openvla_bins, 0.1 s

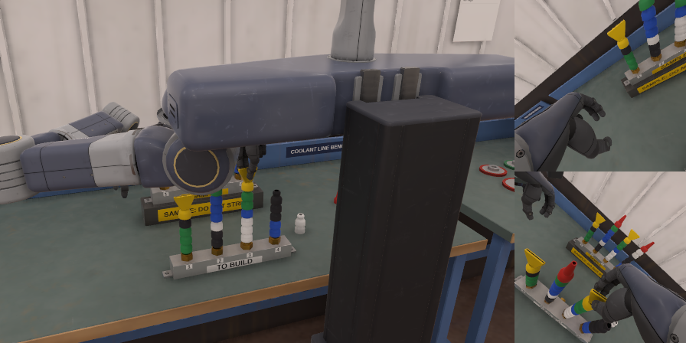R -24 3 1124, -6 91 42, -48 -40 78, 5, tips 15 35 124, 25 55 125, 6 54 125, -10 43 56, -22 42 51. L -340 41 1147, -2 92 40, 49 36 -80, 39, tips 15 -20 124, 24 -73 125, 6 -74 125, -10 -41 66, -21 -39 60. Base. Camera 1555, 2 -92 -40

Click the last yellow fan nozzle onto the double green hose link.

128 131 129 128 128 128 0 128 128 128 128 128 128 128 128 128 128 128 128 128 128 128 128 128 128 128 128 128 104 128 128 128 128 128 128 128 128 128 128 128 128 128 128 128 128 128 128
